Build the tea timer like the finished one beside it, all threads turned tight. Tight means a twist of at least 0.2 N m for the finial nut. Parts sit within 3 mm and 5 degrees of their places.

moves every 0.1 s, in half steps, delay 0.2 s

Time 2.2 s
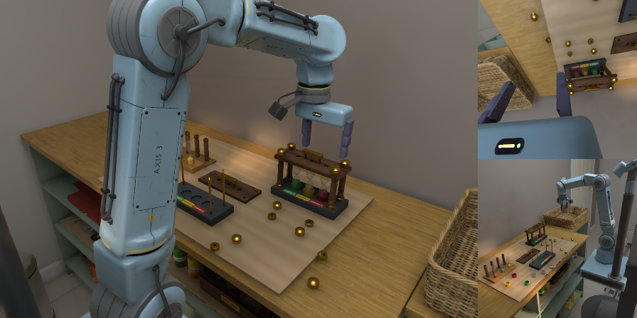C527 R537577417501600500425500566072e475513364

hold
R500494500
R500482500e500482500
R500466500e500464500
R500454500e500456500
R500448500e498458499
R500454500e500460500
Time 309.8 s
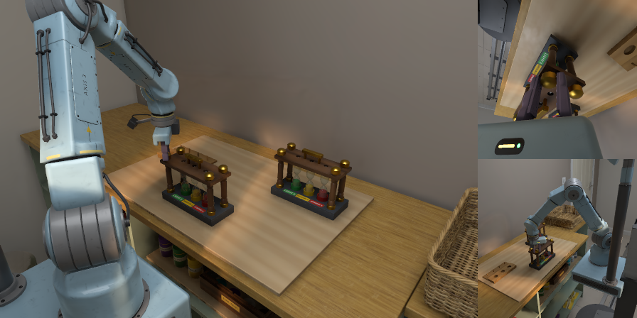C527 R449614483500600500514500599025e418511427

R512502492498612499500
R511502489498612499500
R507502488499612497500
R505502487499612497500
R503504486498614499500
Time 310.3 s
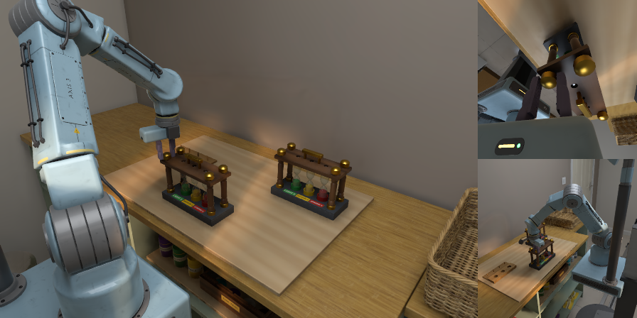C527 R452614481500600500594500534025e406517431

R501504487498614499500
R496504488499614497500
R496504490499612497500e434558519
R493504491499612497500
R492504493499602497500
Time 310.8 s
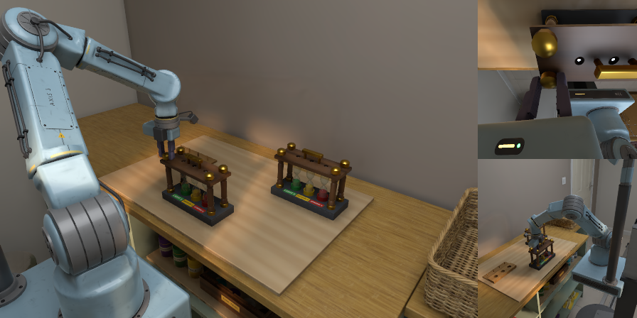C527 R451614478499600500581500442025e394525434

R495504496500564500500
hold
hold
R502502501500500500511
hold
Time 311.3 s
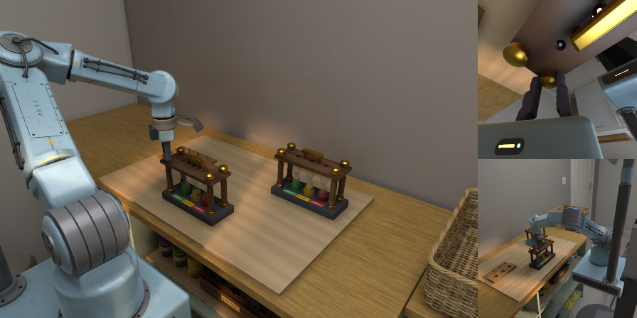C527 R450614477499600500535501406025e384536437

hold
R500502500
hold
R503500499500488500500
R507500494500468500500
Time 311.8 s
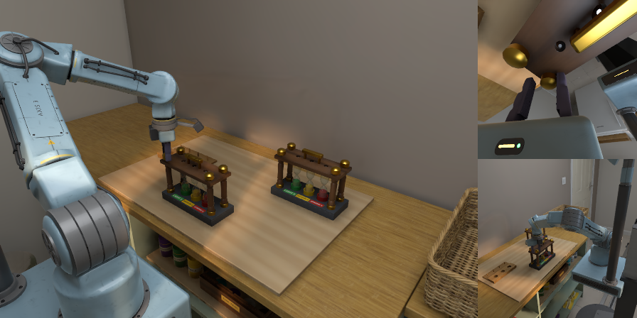C527 R450614477499600500535500406036e384537437

R510500497500440500500
R511500504500410500500
R511500511500392500500
R507498514500390500500
R504498517502388501500
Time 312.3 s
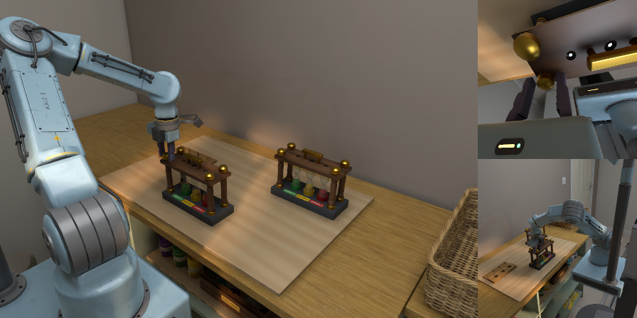C527 R453614478500600500584500446036e393527435

R501500518502388501500
R498500516500388500500
R494500515500390500500
R492498514499386502500
R489498511499386502500
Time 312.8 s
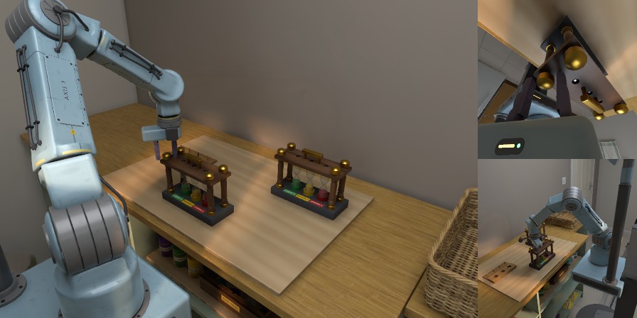C527 R453614482501600500592500538036e405518432

R486500509502388501500
R484500507502390501500
R484500502500390500500
R486500499500390500500
R485500494500390500500
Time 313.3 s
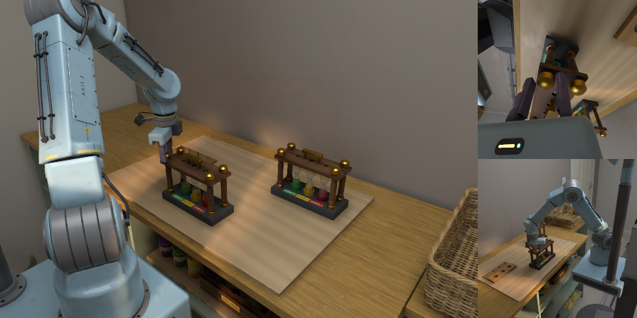C527 R449614484500600500510500600036e418512428

R486500492500390500500
R487500490499388502500
R490500487499388502500e527490487
R493500484500388500500
R493498484500390500500
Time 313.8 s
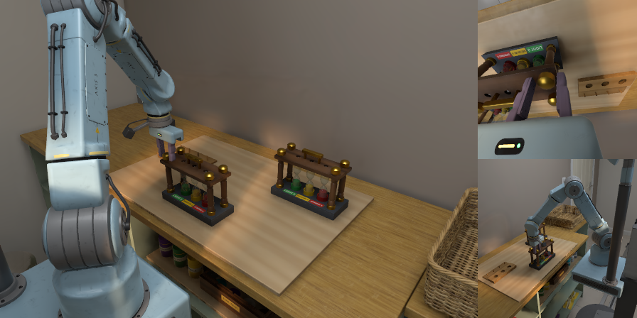C527 R445614482500600500412500548036e429508424

R500500485500390500500
R504500484502388501500
R507500483501390503500
R510500485499388502500
R513500490500390500500
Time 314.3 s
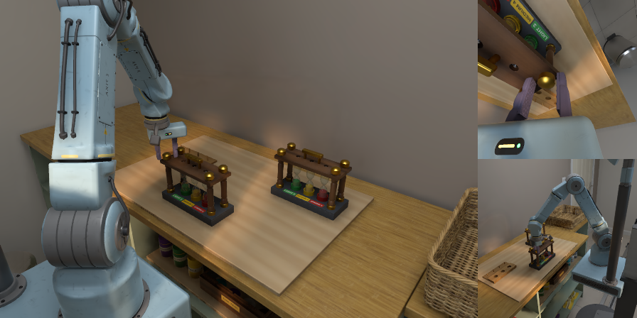C527 R445614478500600500415500447036e438505420

R514500493500388500500
R515500495500392500500
R516500498500392500500e530500495
R513500501501404503500e524502499
R508500507499424502500e523504503
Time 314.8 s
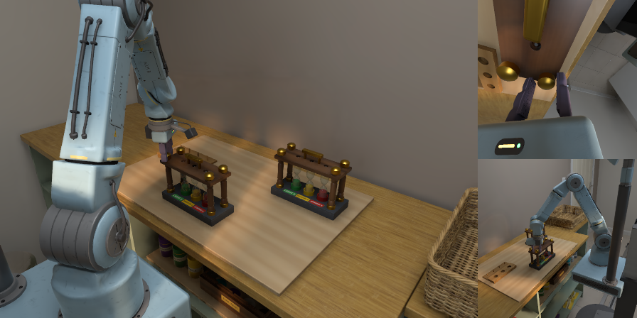C527 R449614476500600500505500400036e448505418

R504500510500450500500
R501500507500478500500
R500500500500496500464
hold
hold
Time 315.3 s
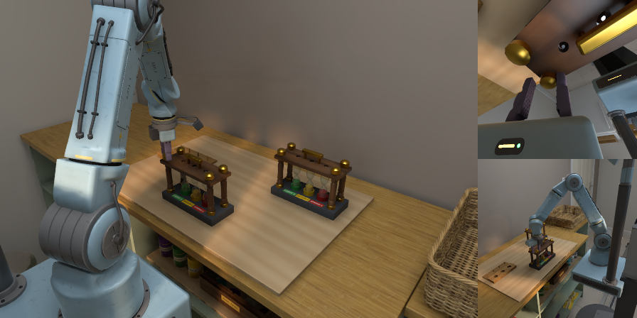C527 R450614477500600500543500410036e451506419

hold
hold
hold
R498500499500526500500
R493500497500570500500
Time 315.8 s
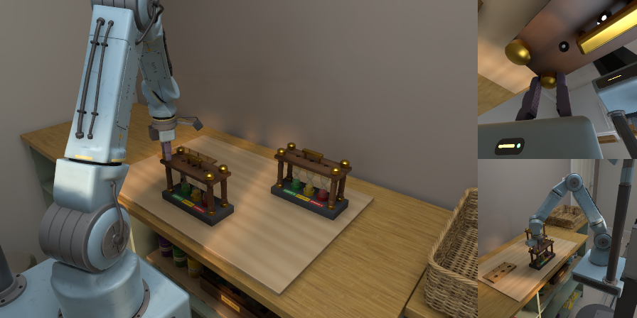C527 R450614477500600500543500410025e451506419

R490500498500600500500
R489500500500608500500
R490500503500610500500
R491500505499608497500
R493500508499610497500
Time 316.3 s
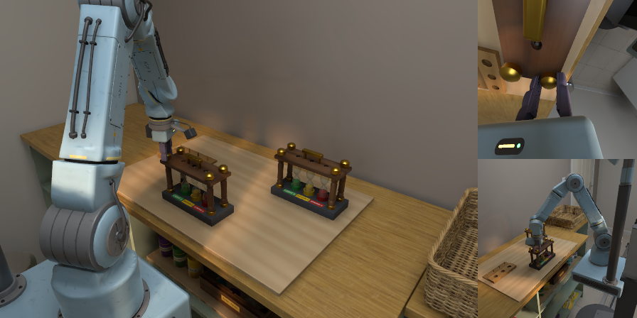C527 R448614477499600500468500405025e446505419

R494500510500612500500e460504510
R496502511500612500500
R499502513498616499500
R501502513498614499500
R504502512501614498500
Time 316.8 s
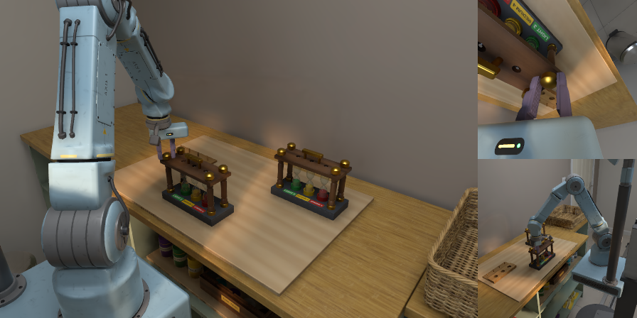C527 R446614480500600500400500493025e434506422

R508502512501614498500
R509502510498616499500
R512502509498616499500
R513502505498616499500e459514516
R514502503498612499500
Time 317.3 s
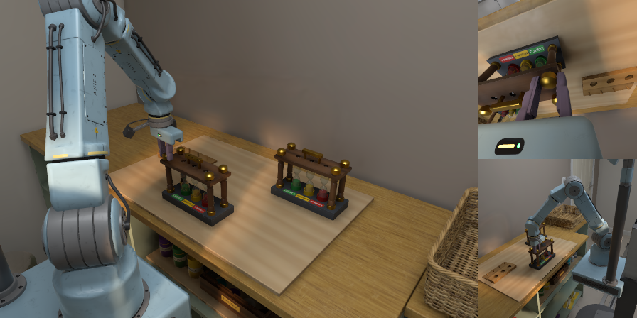C527 R447614483500600500449500586025e425509425

R515502500498616499500
R514502497499616497500
R513502494499614497500
R512502492498616499500
R511502489498616499500e449526514
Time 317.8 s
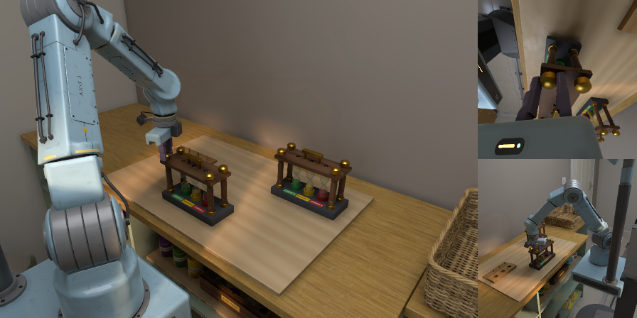C527 R450614483500600500551500586025e414513429

R509502488498614499500e447530515
R505502487498614499500e445532515
R503502488501616498500
R501502487499614497500
R498502488498600499500
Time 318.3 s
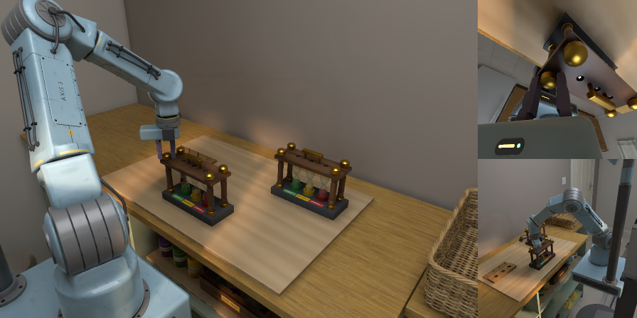C527 R452614480500600500600500493025e400521432

R498502495500558500500
hold
hold
R497502497498540499500
R494502493498578499500
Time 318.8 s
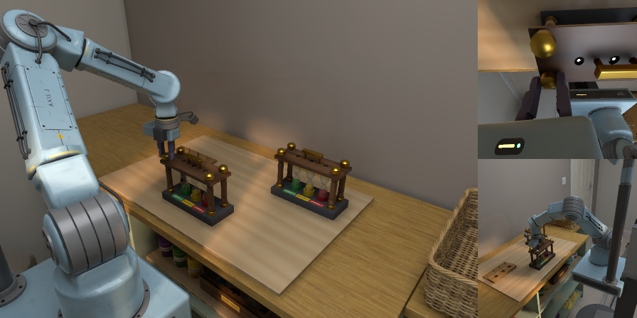C527 R452614478500600500586500448025e393526434

R494502493500592500500
R493502495500586500500
R494502498500554500500
hold
hold
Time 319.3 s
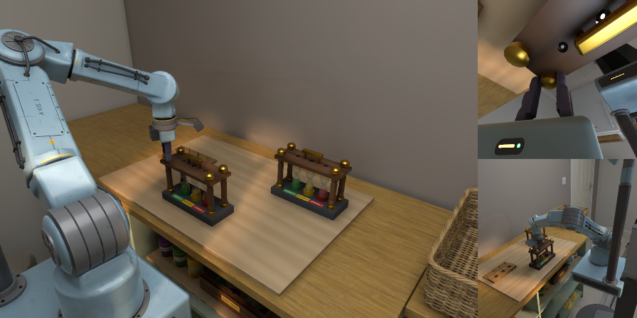C527 R450614477500600500536500407025e385536437

hold
R500502500498502499510
R500502500498502499509
R499500502500500500500
R499500502
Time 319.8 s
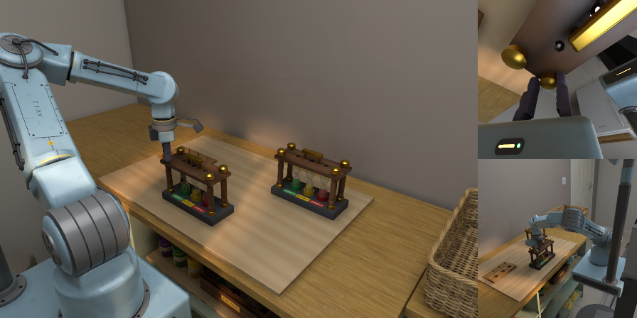C527 R450614477500600500532500405034e383537437

R502500501500490500500e499504502
R504498500500474500500e499506504
R504490500500474500500
R503476499
R501470498500492500500
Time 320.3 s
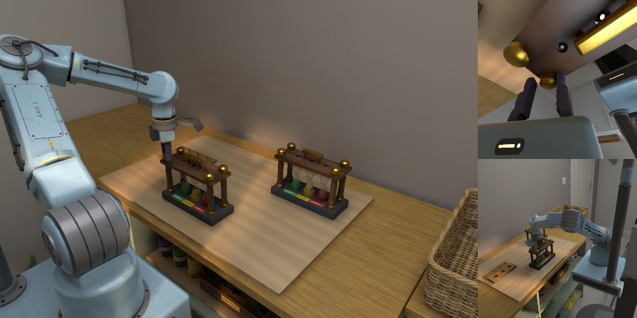C527 R451613477500600500545500411034e383537437

R499472497502486501500
R499474497500478500500
R500474496500470500500
R500476496500464500538
R498474495500462500500
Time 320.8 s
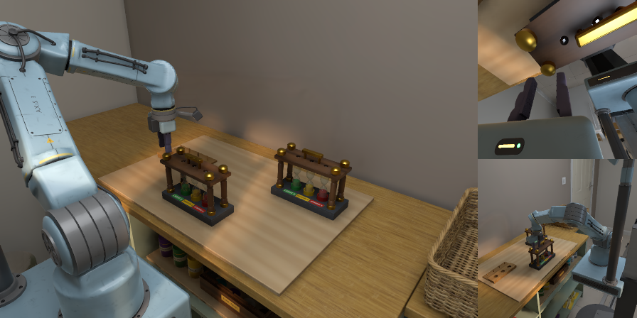C527 R451606476500600500557500418034e385532434

R498474495500462500500
R499474493500462500500
R499474493500462500500
R499474493500464500500
R499476493499464502500
